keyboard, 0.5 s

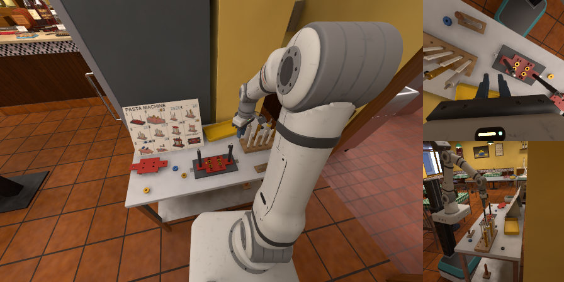R 147 506 495, 0 100 -1, -73 -1 -69, 19. Base. Camera 721, 0 75 66, 100 0 0

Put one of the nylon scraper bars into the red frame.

> d28 r2 w20 q20
